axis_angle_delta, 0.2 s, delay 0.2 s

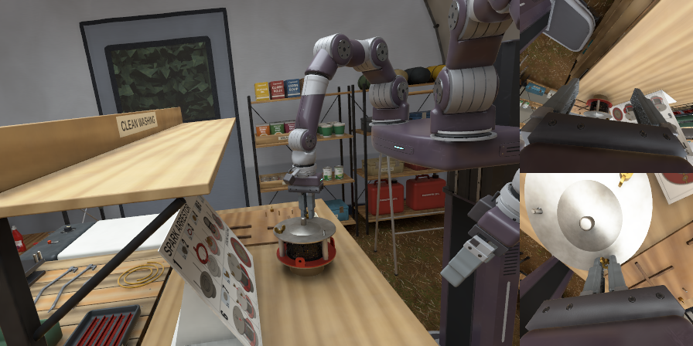R 403 15 919, 0 0 -100, 87 -49 0, 13. L 212 437 968, 24 -43 -87, 86 50 -1, 94. Base. Camera 554 886 1271, -2 -97 -23, -99 5 -10

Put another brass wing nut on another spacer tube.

right position: 0.0 0.0 -0.3; rotation: -0.01 0.00 -1.00 17.0; gripper: 4.2
left position: 0.0 0.0 0.0
base: 0.0 0.0 0.0
